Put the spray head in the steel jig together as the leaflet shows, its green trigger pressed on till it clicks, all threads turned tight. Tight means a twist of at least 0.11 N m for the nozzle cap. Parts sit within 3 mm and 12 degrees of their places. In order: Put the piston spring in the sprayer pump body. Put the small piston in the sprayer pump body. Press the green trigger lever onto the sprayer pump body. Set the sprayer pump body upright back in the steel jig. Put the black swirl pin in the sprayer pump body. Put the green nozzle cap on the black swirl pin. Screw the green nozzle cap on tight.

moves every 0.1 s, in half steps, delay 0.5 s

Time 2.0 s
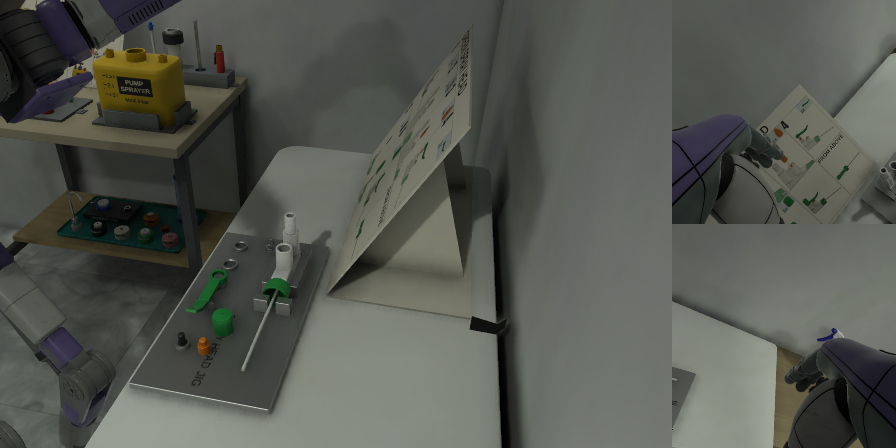C534 R428545338500600500587500450096t515488623i521606624m504606625r487607622e350538322 L482537444500600500413500550096t515512623i521394624m504394625r487393622e444541508

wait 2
Li501500500r500511501
Li502500500m501500500r500542494
Li502500500m502500500r502563467
Lr503550448
Lr502522456
Lr501502478
Lr500500492
Li501502501
L497516494500498500500t500494501i501509501m500506500
L493540485500496500500t500489501i500514501m500512500
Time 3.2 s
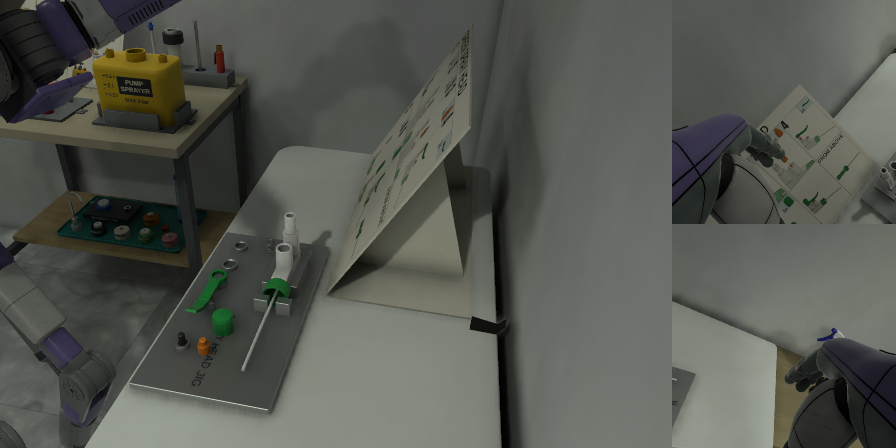C534 R428545338500600500587500450096t515488623i521606624m504606625r487607622e350538322 L482537444500600500413500550096t515512623i523394624m506394625r489457590e444541508

L490566473500494500500t500488501i500512500m500512500
L489584467500492500500t500487500i500510500m500512500
L486596464500490500500t500488500i500511500m500512500
L486596464500490500500t500487500i500511500m500512500e506530509
L484598462500490502500t500487500i500511500m500512500e506522501
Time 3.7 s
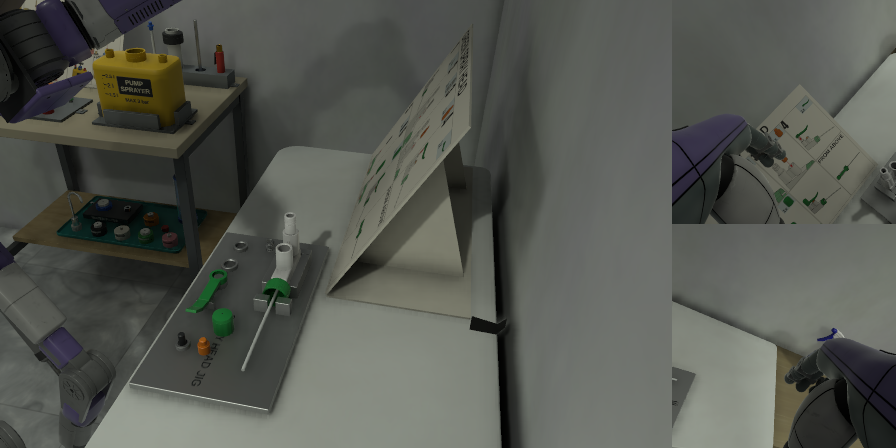C534 R428545338500600500587500450096t515488623i521606624m504606625r487607622e350538322 L482538444500600500413500550096t515511623i524398625m506395625r490460566e444542508

L484598462498490502500t500489500i500512500m500512500
L486596462498490500500t500490500i500513500m500512500
L486596464500490500500t500491500i500506500m500511500
L487580468500492500500t500492500i500505500m500505500
L490564475500494500500t500497500i500502500m500503500
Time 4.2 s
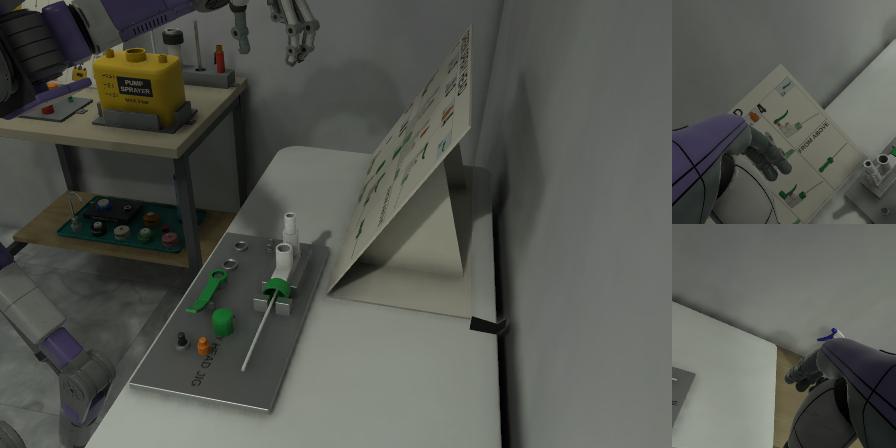C534 R428545338500600500587500450096t515488623i521606624m504606625r487607622e350538322 L479559436501600500410501543058t515491624i524418626m506416625r490460566e446550511

L493538485500496500500t500501500
Lt501492498i499505498m500506498r500499498
Lt500498500i500500499m501501500r500499500
Li500499500
L500500500r500500501
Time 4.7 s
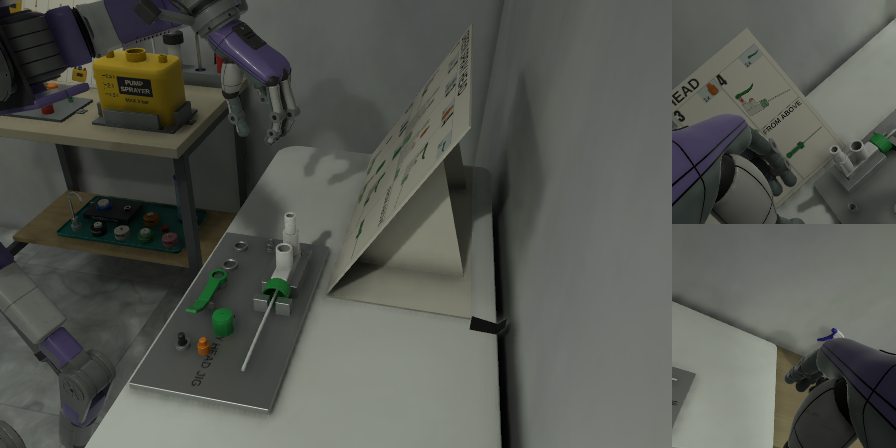C534 R428545338500600500587500450096t515488623i521606624m504606625r487607622e349538322 L476583427500600500406500535027t515475624i524432626m506433625r490460566e449556508

L502506498500494500500m500499500
L503514493500484500500
L505522491500474500500e508492476
L506528489500466500500
L508532487500462498500
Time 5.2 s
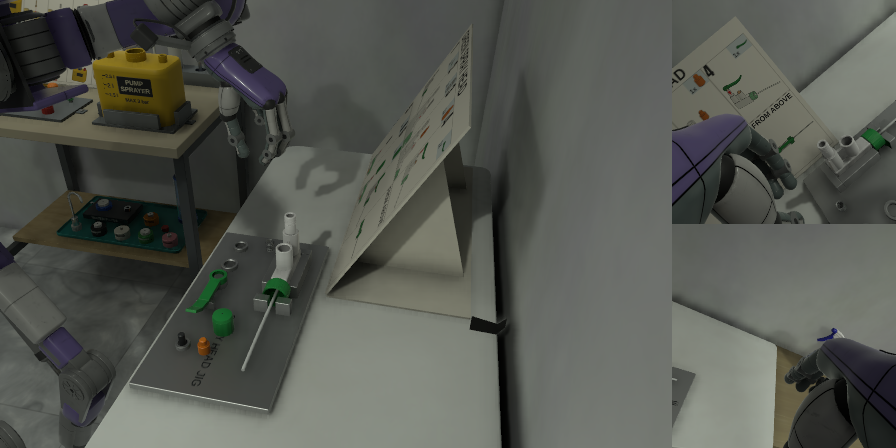C534 R428545338500600500587500450096t515488623i521606624m504606625r487607622e349538322 L475588425500600500406500533021t515471624i523435625m507435625r490459566e450558507

L508534487500460500500
L508534487500462500500
L506534487500462500500
L506534487500462498500e511500456
L506534487500460500500e508490450
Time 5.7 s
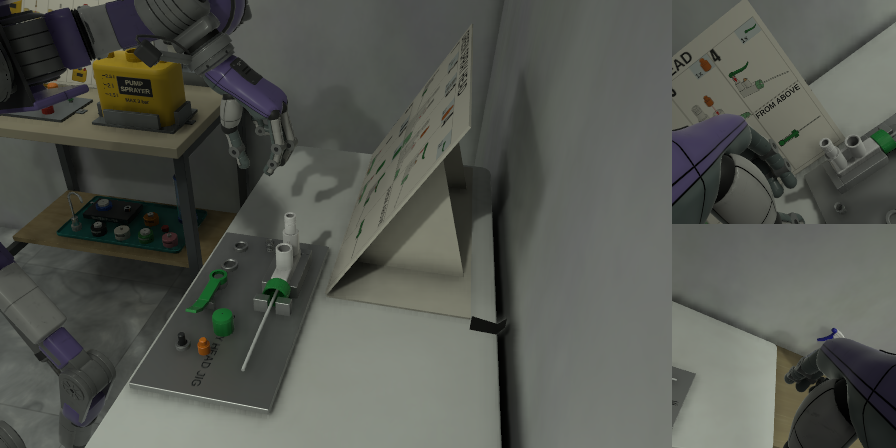C534 R428545338500600500586500450096t515488623i521606624m504606625r487607622e350538322 L476592423500600500402500518023t515472624i524434625m507434625r490459566e452557503

L506534487500460500500e506486450
L506532487500462500500e504486451
L506526489502470500500e502484461
L505520491502476500500e501488467
L503512495500484500500e501496480
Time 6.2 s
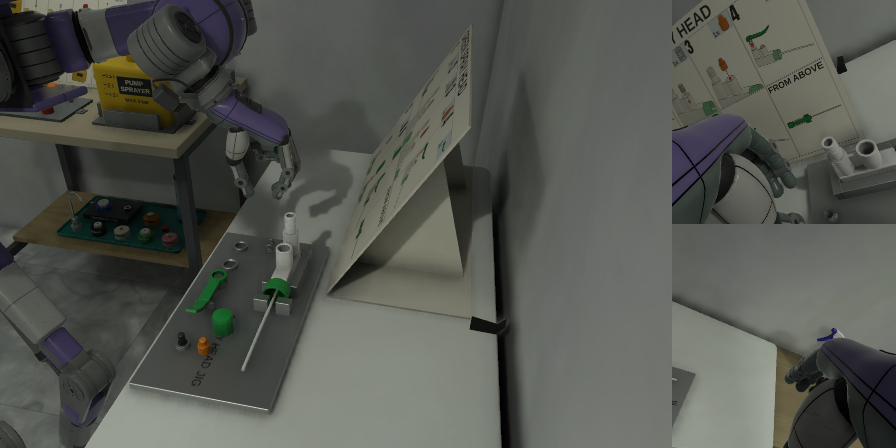C534 R428545338500600500587500450096t515488623i521606624m504606625r487607622e350538322 L477601420500600499401500483023t515472624i524434625m507434625r490459566e456558491

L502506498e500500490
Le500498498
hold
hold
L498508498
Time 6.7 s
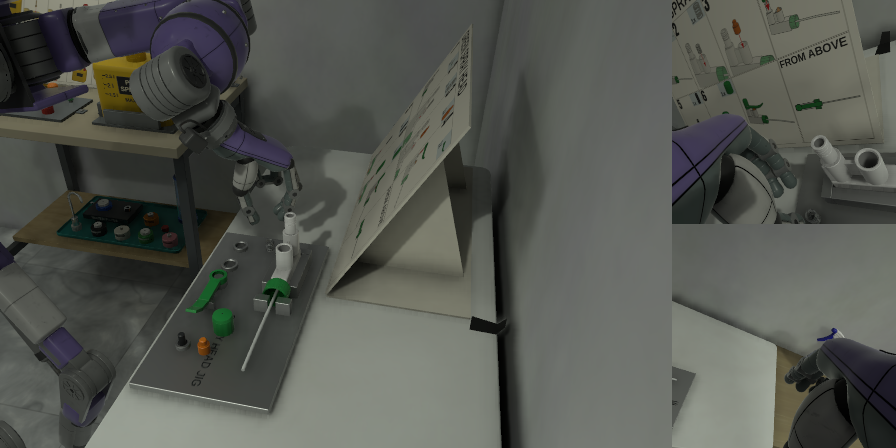C534 R428545338500600500587500450096t515488623i521606624m504606625r487607622e350538322 L479608417500600500411500455023t515472624i524434625m507434625r490459566e457555480

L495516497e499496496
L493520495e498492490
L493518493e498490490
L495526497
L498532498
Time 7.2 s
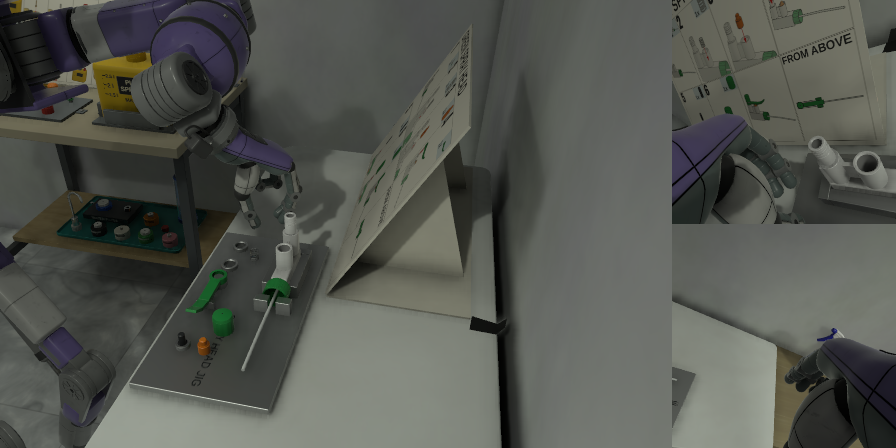C534 R428545338500600500587500450096t515488623i521606624m504606625r487607622e350538322 L479609416500600500412500452023t515472624i524434625m507434625r490459566e457555479

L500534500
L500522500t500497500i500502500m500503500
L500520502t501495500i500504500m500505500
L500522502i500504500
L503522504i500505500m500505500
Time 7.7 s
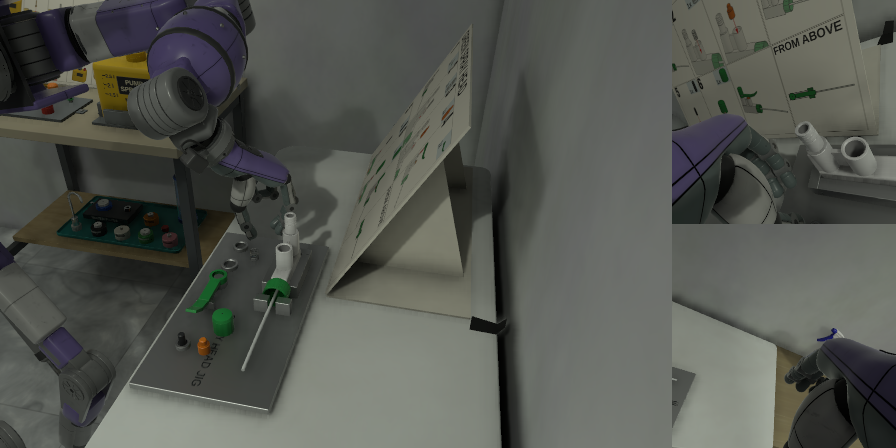C534 R428545338500600500587500450096t515488623i521606624m504606625r487607622e349538322 L478614415500600500412500452023t515472624i524434625m507434625r490459566e457554477

Lt501496500i500505500m500505500
Li500505500m500505500
Lt501495500i500505500m500505500
Lt501495500i500505500m500505500
Lt501494500i500505500m500505500
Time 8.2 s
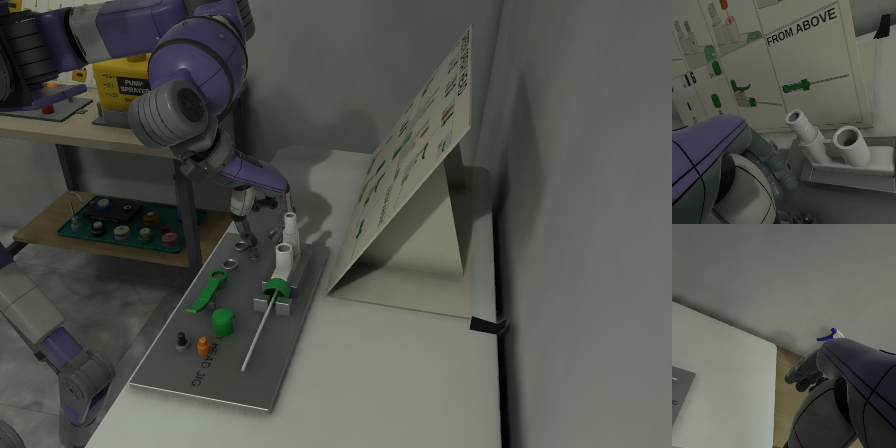C534 R427545338500600500587500450096t515488623i521606624m504606625r487607622e349538322 L477617415500600499412500452016t514469624i524438625m507438625r490459566e457556477

Lt501495500m500501500
L503514504t501501500i500490500m500489500
L500500500t502500499i500490500m500490500
L498484498t501498499i500493500m500494500
L495464495t501500499i500496500m500497500e493468495
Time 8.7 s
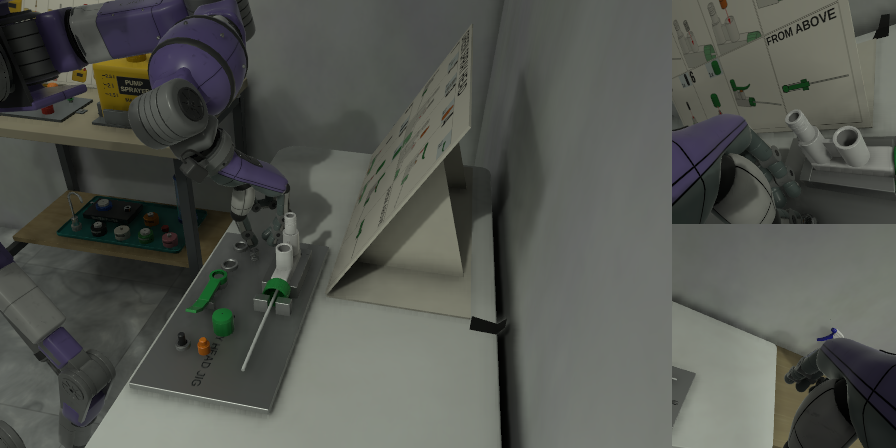C534 R427545338500600500587500450096t515488623i521606624m504606625r487607622e349538322 L477617414500600498412499452008t514469625i524445626m507446625r490459566e457556477

L488458488t500502500e490456485
L480468477e489460471
L482484479
L490494487
hold
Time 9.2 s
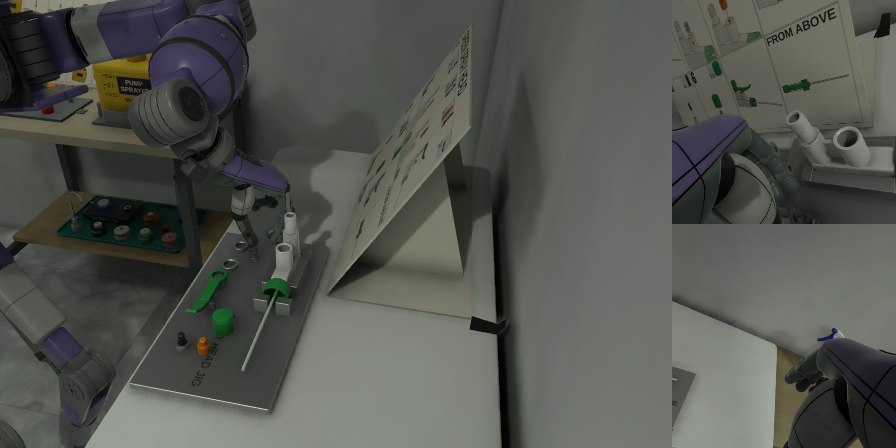C534 R428545338500600500587500450096t515488623i521606624m504606625r487607622e350538322 L477616415499600499412499452014t515468625i524439626m507439625r490459566e457555477

hold
L500502500
L500516500
L500532500
L500540500
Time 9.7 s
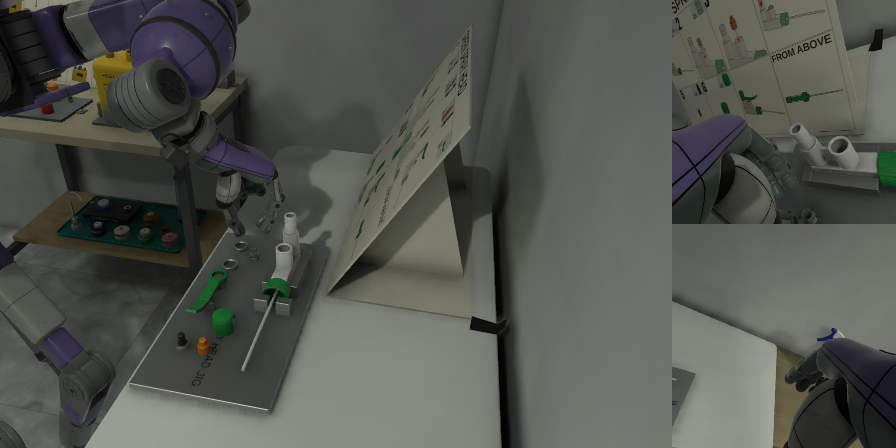C534 R428545338500600500587500450096t515488623i521606624m504606625r487607622e350538322 L474609411500600500412500452018t515470624i524437626m507437625r490459566e455548473

L500538500
L500530500
L500522500t500497500i500503500m500503500
L500514500t500495500i500506500m500505500
L500508500t500495500m500505500
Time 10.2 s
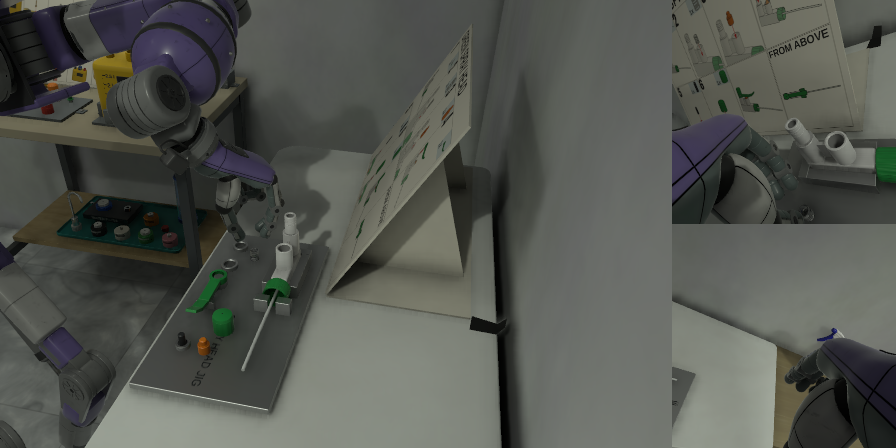C534 R428545338500600500587500450096t515488623i521606624m504606625r487607622e350538322 L474611411500600500412500452018t515470624i524437626m507437625r490459566e456550472

Lt500495500i500506500m500505500
L500502500t500496500i500506500m500505500
Lt500501500i500506500m500501500
Lt500496499i499502499m499502499r500500499
Lt500495498r500500497
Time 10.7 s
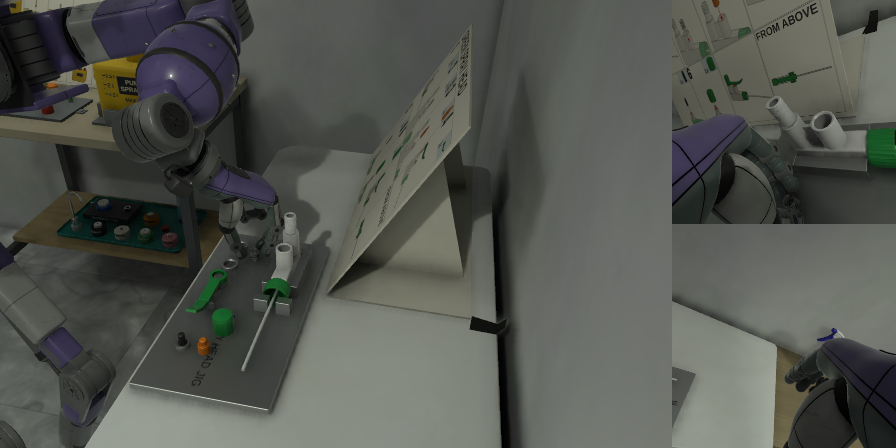C534 R428545338500600500587500450096t515488623i521606624m504606625r487607622e350538322 L474619411500600500412500452015t515468624i524438626m507439625r490459566e456554471

Lt501492498i499502499m500503499
L500498500r500500497
L500480500500504500500t501495499r500500497
L500460500500510500500t500495499i499504498
L500448500500522500500e492468524
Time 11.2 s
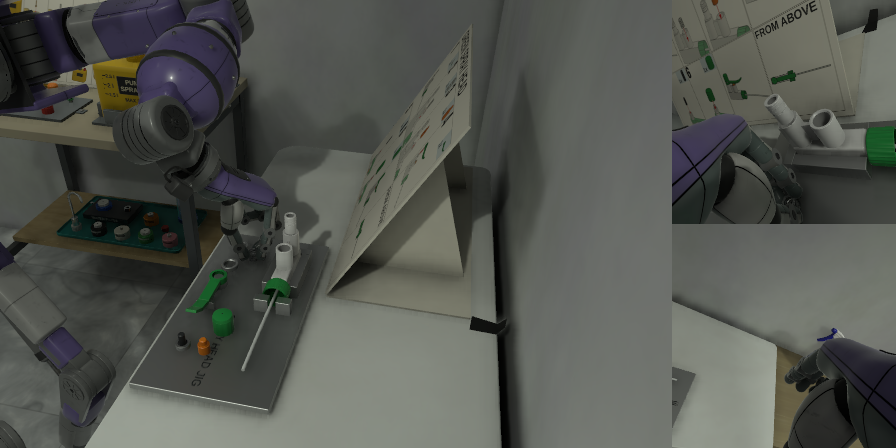C534 R428545338500600500587500450096t515488623i521606624m504606625r487607622e350538322 L474619411500600500412500452006t515465625i524445626m507444626r490459566e457554471

L500446500500532500500
L500444500500538500500
L500446500500540500500
L504450497500540500500
L505454495500540500500
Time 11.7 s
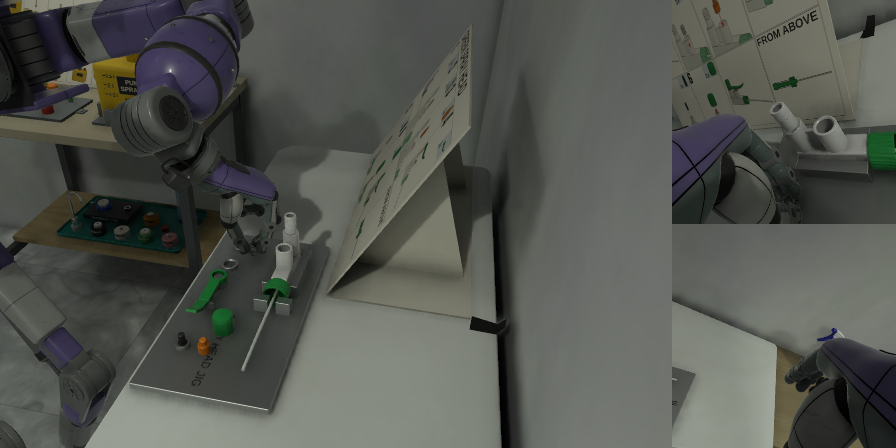C534 R428545338500600500587500450096t515488623i521606624m504606625r487607622e350538322 L474616411500600500411500455004t515464625i524445626m507444626r490459561e456552473

L510460488498538500500
L517470481498538500500e495494519
L528482473500538500500e498498512
L533492466500538500500e502506502
L535502464500538500500e506514497
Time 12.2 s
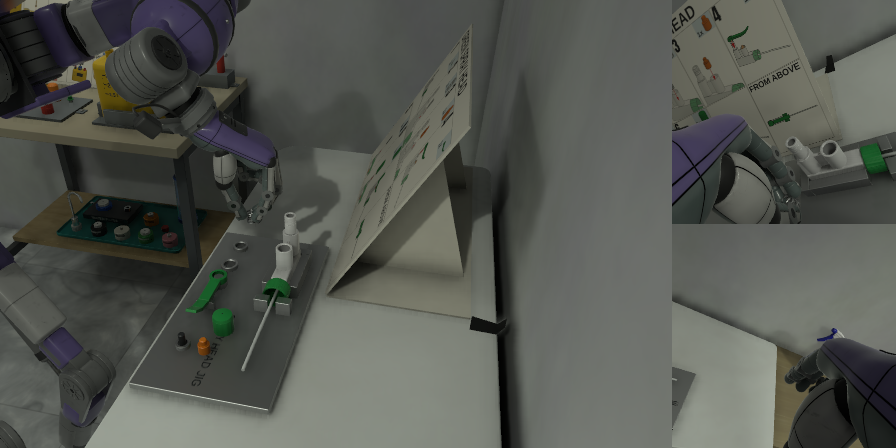C534 R428545338500600500587500450096t515488623i521606624m504606625r487607622e350538322 L474603411500600500402500482004t515464625i524445625m507444626r490459561e454546482

L535506464500538500500e505514495
L529512469498532500500
L522514476498526500500
L512510486498516498500
L505504495
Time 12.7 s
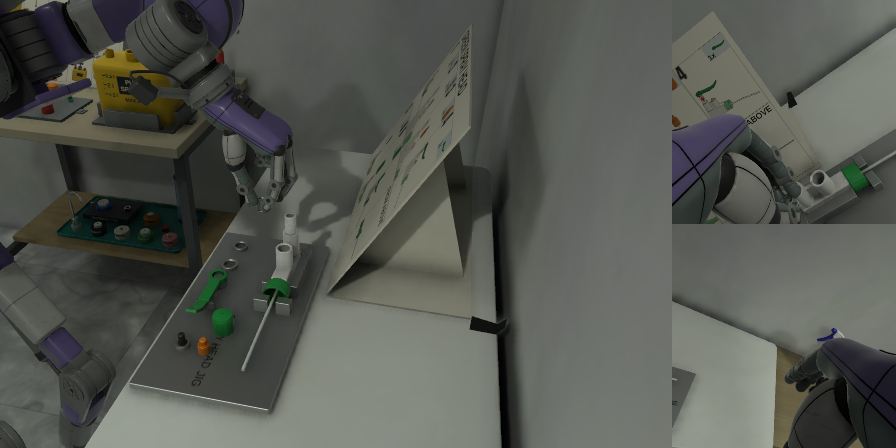C534 R428545338500600500587500450096t515488623i521606624m504606625r487607622e350538322 L479595405500600500402500520004t515464625i524445625m507444626r490459561e453545486

L500500500500500500500
hold
Lt502494498r500499500
L500502500
L500512500
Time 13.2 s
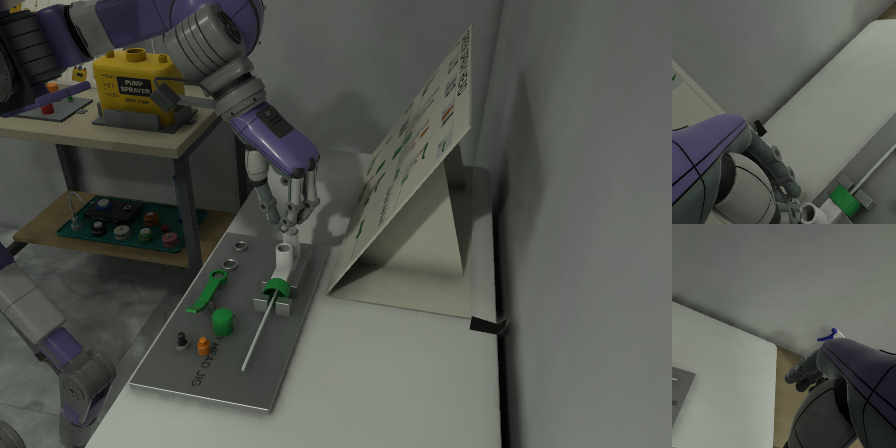C534 R428545338500600500587500450096t515488623i521606624m504606625r487607622e350538322 L486598398500600500410500544004t515464625i524445625m507444626r490459561e455549485

L500522500
L500528500
L500528500
L500522500
L500516500
